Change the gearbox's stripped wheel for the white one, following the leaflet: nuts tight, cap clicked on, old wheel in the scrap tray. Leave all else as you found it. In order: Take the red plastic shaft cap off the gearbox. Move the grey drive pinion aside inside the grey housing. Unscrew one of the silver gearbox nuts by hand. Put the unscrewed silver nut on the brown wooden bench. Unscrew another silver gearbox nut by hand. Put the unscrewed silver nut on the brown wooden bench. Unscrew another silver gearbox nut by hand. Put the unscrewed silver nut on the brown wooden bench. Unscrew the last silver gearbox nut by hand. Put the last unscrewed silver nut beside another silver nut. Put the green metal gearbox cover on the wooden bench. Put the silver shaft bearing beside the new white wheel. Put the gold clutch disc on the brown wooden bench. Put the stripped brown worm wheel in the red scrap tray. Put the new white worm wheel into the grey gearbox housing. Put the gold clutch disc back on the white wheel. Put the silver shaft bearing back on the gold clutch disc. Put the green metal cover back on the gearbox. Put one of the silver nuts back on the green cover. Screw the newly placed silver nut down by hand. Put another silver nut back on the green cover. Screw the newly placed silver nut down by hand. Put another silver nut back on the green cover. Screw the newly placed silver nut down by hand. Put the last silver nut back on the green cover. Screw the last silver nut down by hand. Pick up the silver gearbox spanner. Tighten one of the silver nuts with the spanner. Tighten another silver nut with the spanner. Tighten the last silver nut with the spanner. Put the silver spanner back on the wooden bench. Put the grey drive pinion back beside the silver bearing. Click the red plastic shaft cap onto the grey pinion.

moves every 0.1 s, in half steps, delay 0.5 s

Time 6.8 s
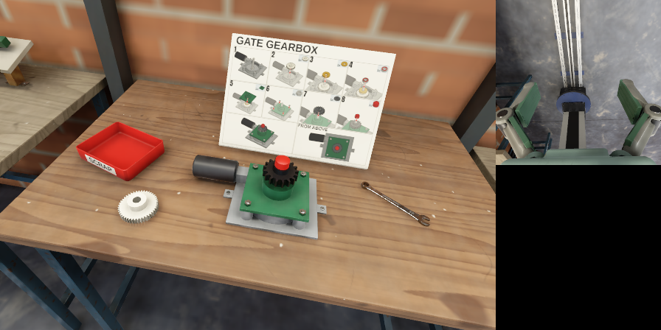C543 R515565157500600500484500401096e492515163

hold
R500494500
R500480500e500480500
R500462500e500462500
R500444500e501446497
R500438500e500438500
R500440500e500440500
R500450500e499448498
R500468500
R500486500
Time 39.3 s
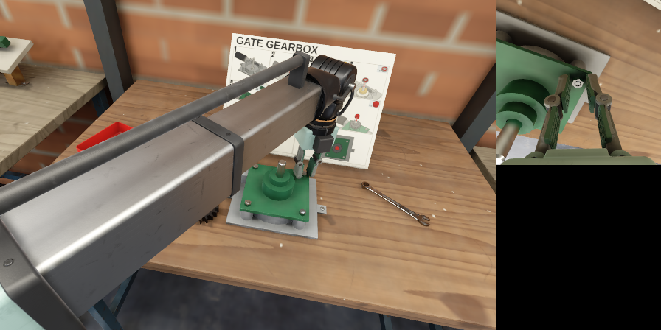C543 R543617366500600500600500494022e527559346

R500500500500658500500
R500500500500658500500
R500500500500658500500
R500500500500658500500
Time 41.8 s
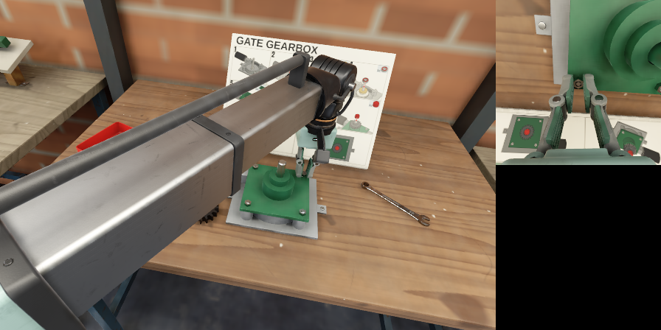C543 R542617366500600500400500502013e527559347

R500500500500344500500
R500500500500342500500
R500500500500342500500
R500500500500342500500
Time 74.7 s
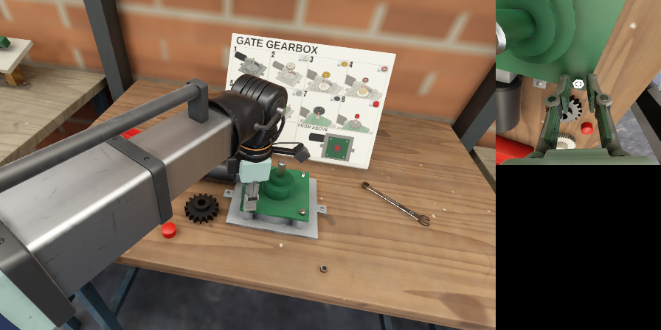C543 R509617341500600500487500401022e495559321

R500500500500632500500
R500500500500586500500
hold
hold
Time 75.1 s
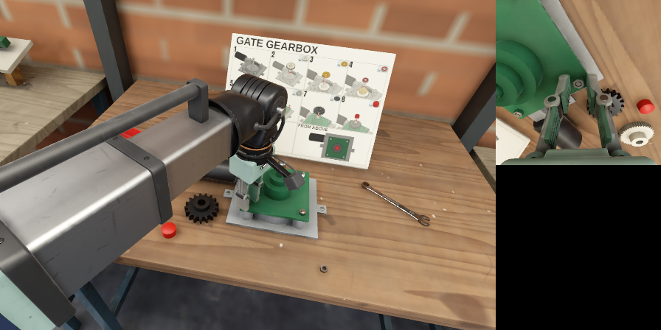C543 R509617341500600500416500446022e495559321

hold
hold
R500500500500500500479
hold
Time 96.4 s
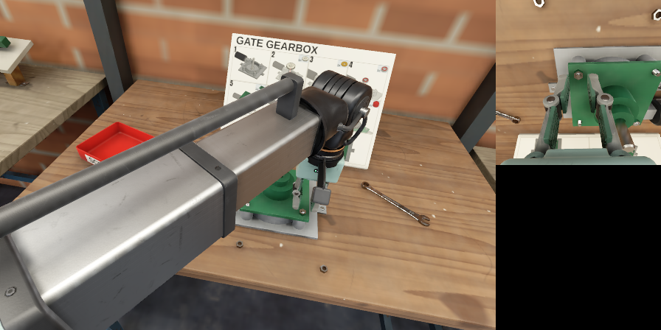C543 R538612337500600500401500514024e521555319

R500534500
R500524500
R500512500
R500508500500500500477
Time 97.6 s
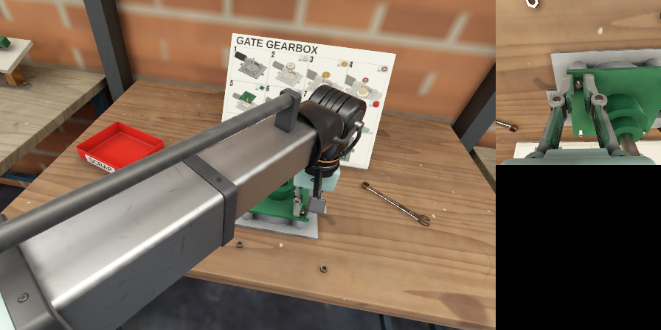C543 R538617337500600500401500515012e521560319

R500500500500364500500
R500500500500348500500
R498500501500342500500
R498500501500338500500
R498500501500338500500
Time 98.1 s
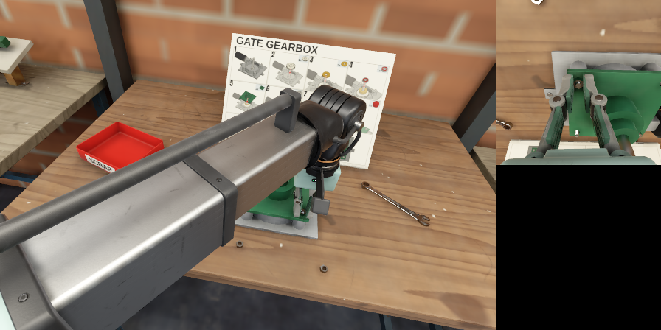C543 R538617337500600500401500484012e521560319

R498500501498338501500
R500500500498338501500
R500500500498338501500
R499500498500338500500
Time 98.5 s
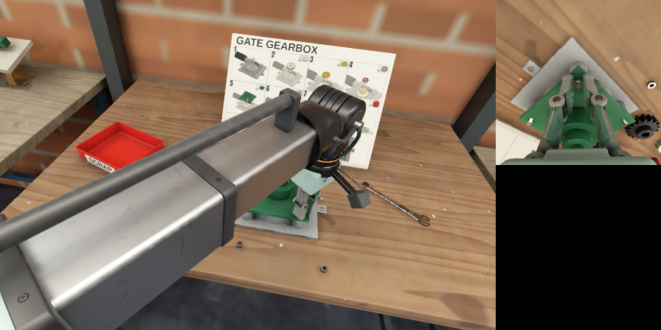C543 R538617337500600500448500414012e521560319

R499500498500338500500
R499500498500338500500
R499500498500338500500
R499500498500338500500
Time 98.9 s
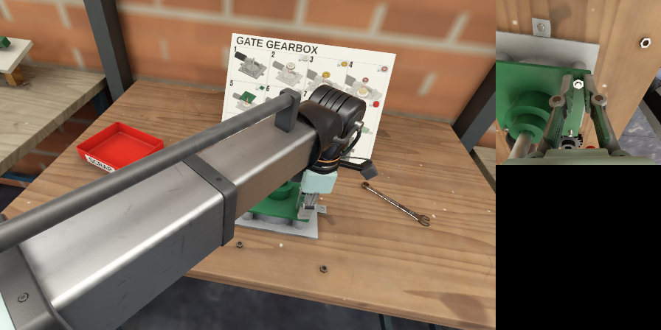C543 R538617337500600500524500403012e521560319

R499500498500338500500
R499500498500338500500
R499500498499338498500
R500500500499338498500
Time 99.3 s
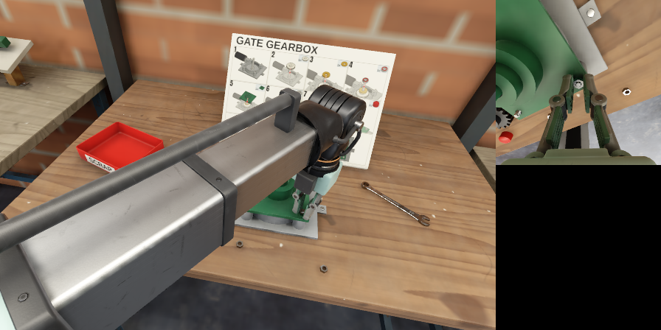C543 R538617337500600500595500468012e521560319

R500500500499338498500
R500498500500338500500
R500498500500338500500
R500498500500338500500
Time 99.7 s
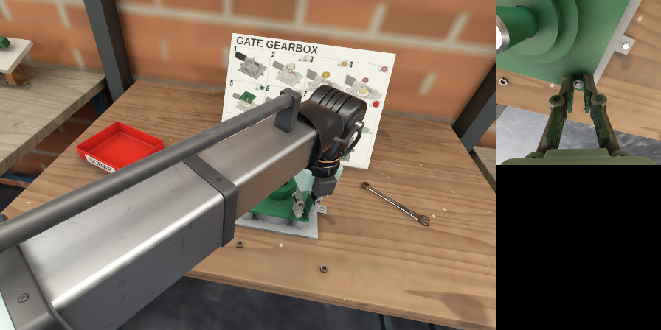C543 R538617337500600501584500554012e521559319

R500498500500346500500
R500500500500388500500
R500500500500436500500
hold
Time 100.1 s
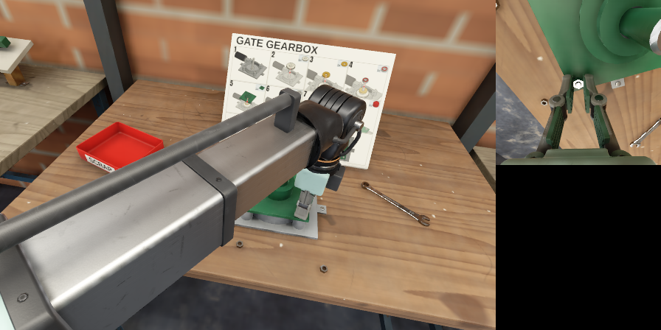C543 R538617337500600500522500598012e521559319

hold
hold
hold
R500500500500500500510
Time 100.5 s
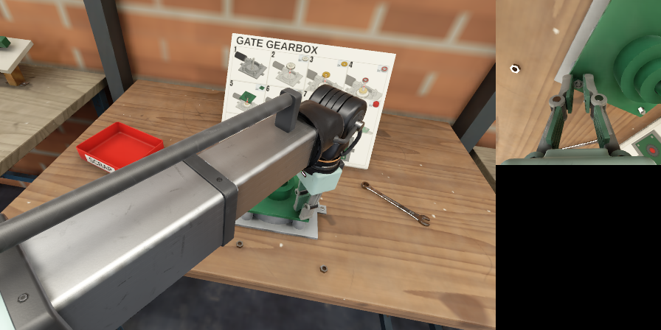C543 R538617337500600500455500590012e521559319

R500500500500500500509
hold
hold
hold
hold
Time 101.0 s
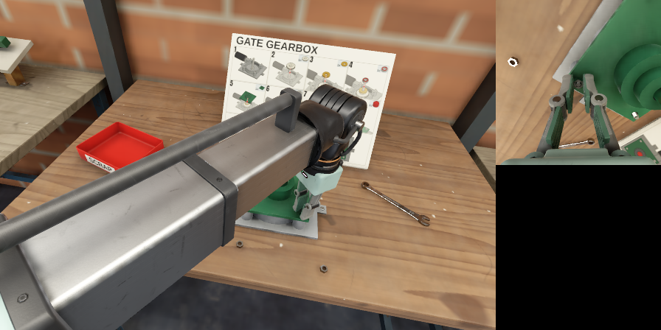C543 R538617337500600500452500588012e521559319

R500500500500526500500
R500500500500572500500
R500500500500616500500
R500500500500642500500
R500500500500652500500
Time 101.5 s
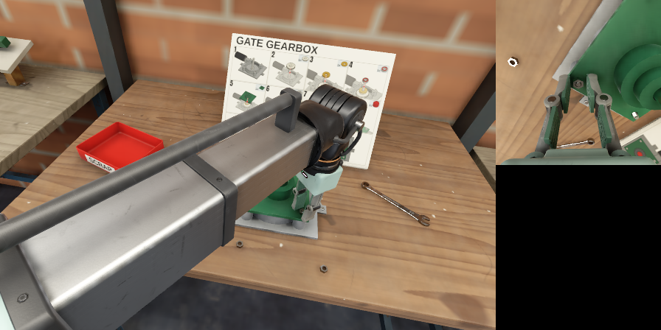C543 R538617337500600500452500588022e521559319

R500500500500656500500
R500500500500658500500
R500500500500658500500
R500500500500658500500
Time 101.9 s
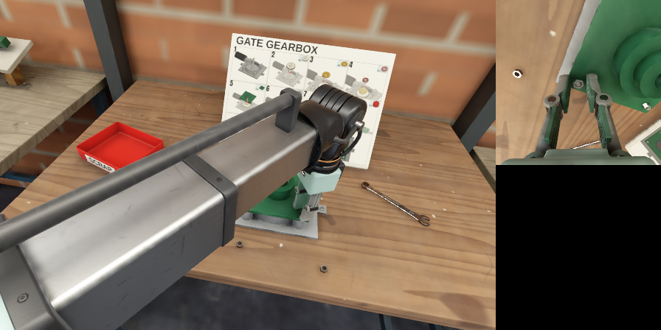C543 R538617337500600500490500599022e521559319

R500500500500658500500
R500500500500658500500
R500500500500658500500
R500500500500658500500
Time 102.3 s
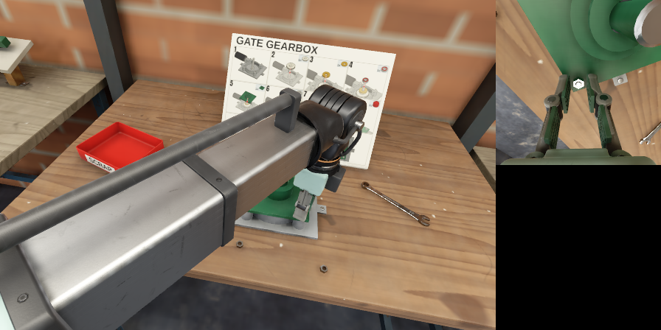C543 R538617337500600500576500565022e521559319

R500500500501658502500
R500500500501658502500
R500500500501658502500
R500500500500658500500
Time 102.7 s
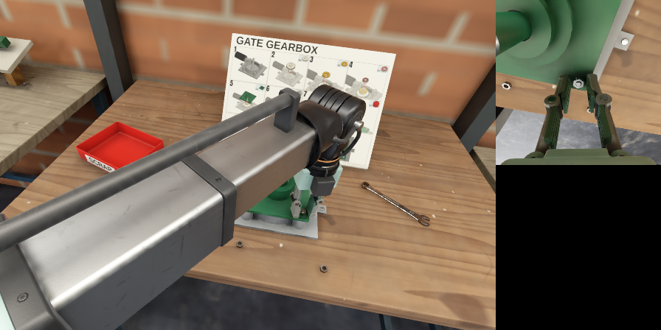C543 R538617337501600500600500494022e520559319

R500500500500658500500
R500500500500658500500
R500500500500658500500
R500500500500658500500
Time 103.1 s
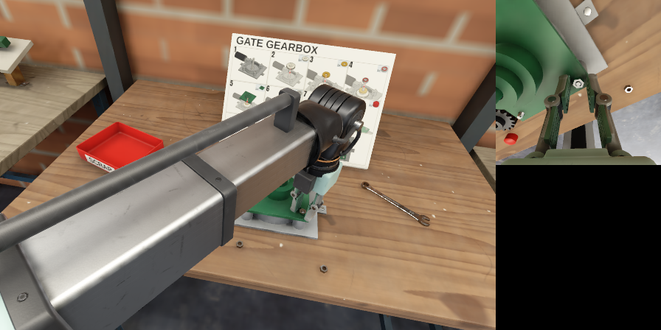C543 R538617337500600500560500420022e521559319

R500500500500658500500
R500500500500658500500
R500500500500658500500
R500500500500632500479
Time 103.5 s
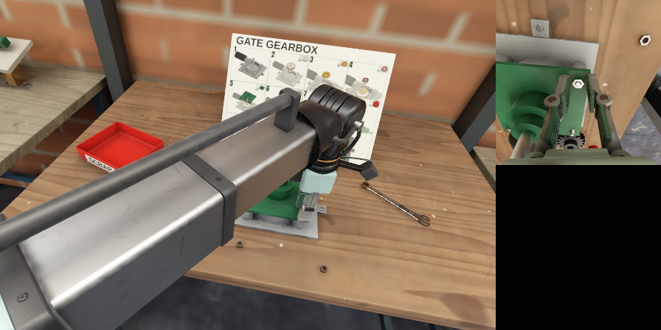C543 R538617337500600500477500403022e521559319

R500500500500586500500
hold
R500500500500516500500
hold
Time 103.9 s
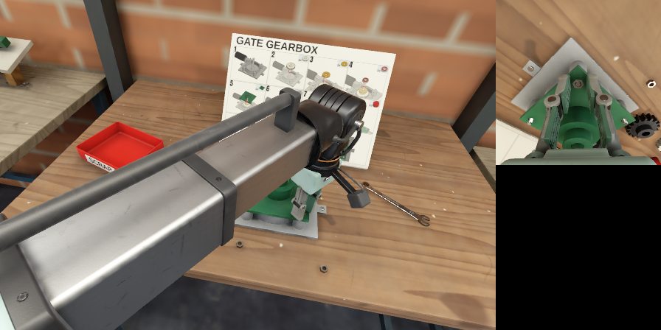C543 R538617337500600500406500465022e521559319

hold
R500500500500474500500
R500500500500428500500
R500500500500384500500
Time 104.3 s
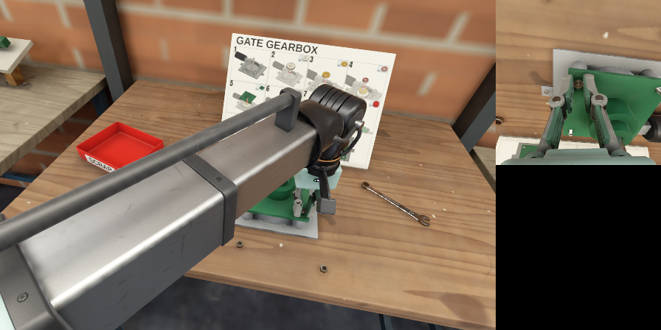C543 R538617337500600500400500501013e521559319

R498500501500356500500
R498500501500346500500
R498500501500344500500
R498500501500342500500
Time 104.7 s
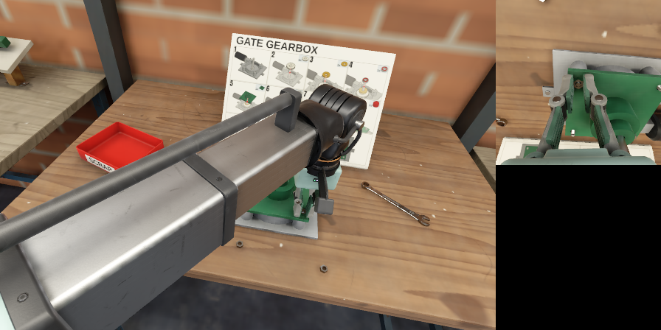C543 R538617337500600500400500496012e521559319

R500498500500342500500
R500498500500342500500
R498498501498342501500
R497498499498342501500
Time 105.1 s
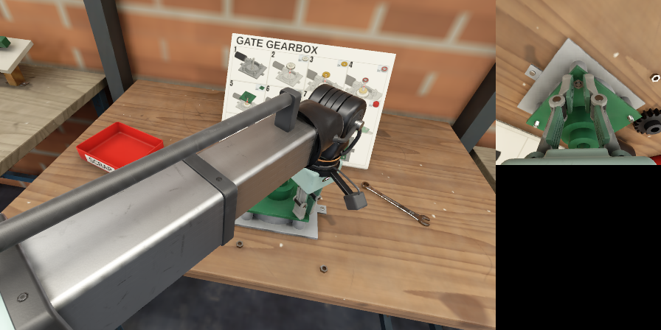C543 R538617337500600500430500428012e521559319

R497498499498342501500
R499498498500342500500
R499498498500342500500
R499498498500342500500
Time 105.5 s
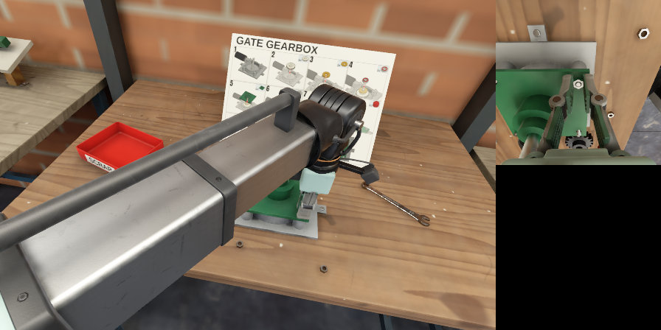C543 R538617337501600500510500401012e521559319

R499498498498342501500
R499498498498342501500
R499498498500342500500
R499498498500342500500
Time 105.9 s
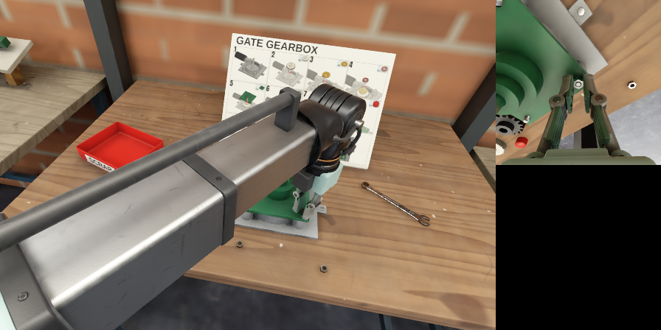C543 R538617337500600500583500444012e521559319

R499498498500342500500
R500498500500342500500
R500498500500342500500
R500498500500342500500
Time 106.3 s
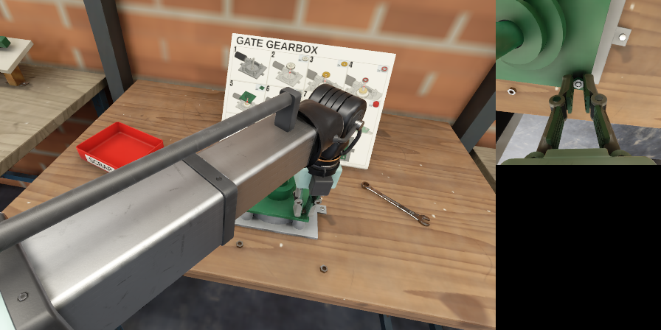C543 R538617337500600500596500527012e521559319

R500498500500342500500
R500498500500368500500
R500498500500414500500
R500500500500458500510
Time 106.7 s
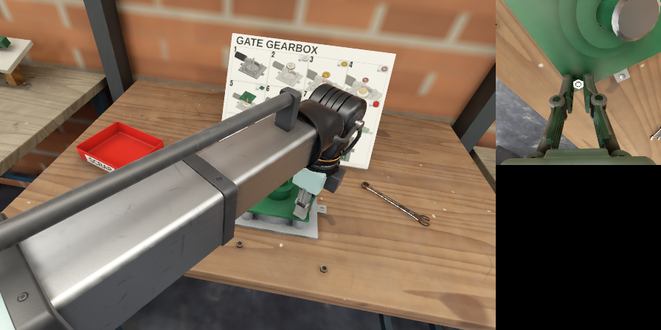C543 R538617337500600500531500595012e521559319

R500500500500484500509
hold
hold
hold
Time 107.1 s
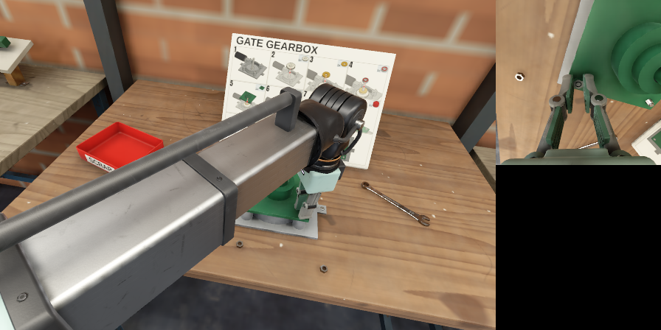C543 R538617337500600500463500593012e521559319

hold
R500500500500526500500
R500500500500572500500
R500500500500616500500
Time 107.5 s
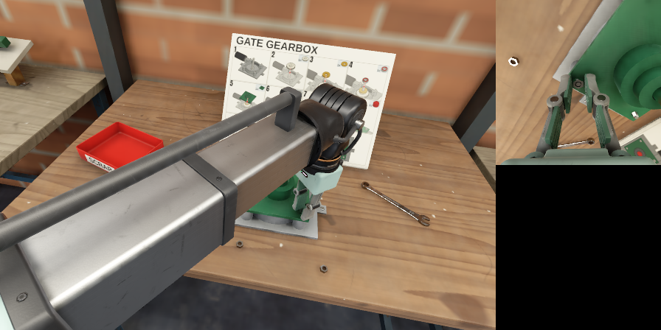C543 R538617337500600500452500588022e521559319

R500500500500644500500
R500500500500654500500
R500500500500656500500
R500500500500658500500
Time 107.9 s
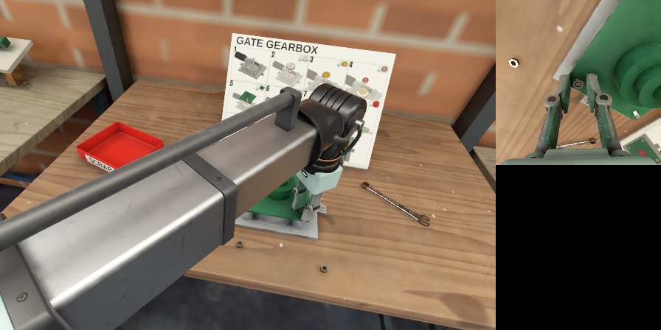C543 R538617337500600500463500593022e521559319

R500500500500658500500
R500500500500658500500
R500500500500658500500
R500500500500658500500
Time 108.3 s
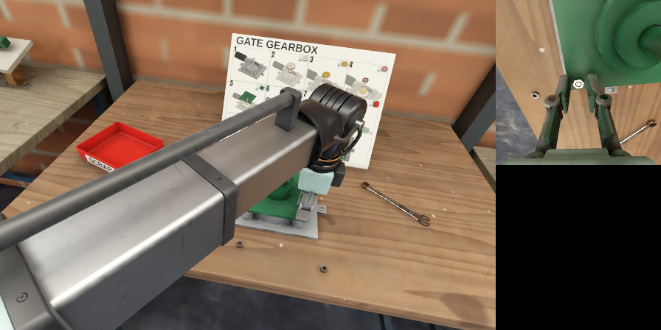C543 R538617337500600500542500591022e521559319

R500500500500658500500
R500500500500658500500
R500500500500658500500
R500500500500658500500
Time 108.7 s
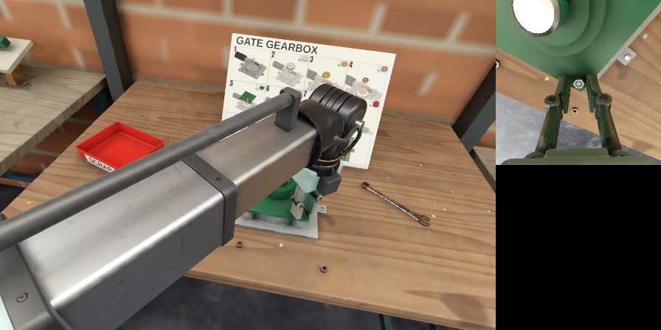C543 R538617337500600500596500526022e521559319

R500500500500658500500
R500500500500658500500
R500500500500658500500
R500500500500658500500
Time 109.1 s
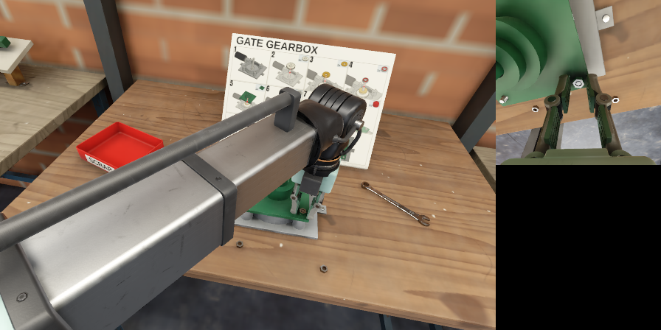C543 R538617337500600500576500434022e521559319

R500500500500658500500
R500500500500658500500
R500500500500658500500
R500500500500658500500
